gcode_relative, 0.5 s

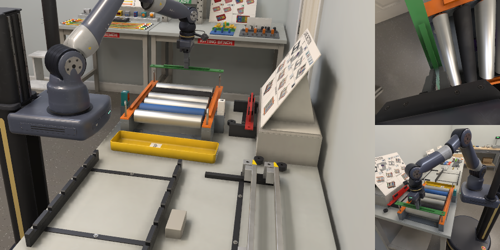R 412 460 165, 1 0 -100, 0 -100 0, 11. Base. Camera 704 -1260 666, -15 90 -42, 98 17 3

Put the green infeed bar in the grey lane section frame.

G91 G1 X0.3 Y-0.2 Z-10.3 A-0.2 B0.0 C0.1 S0.5
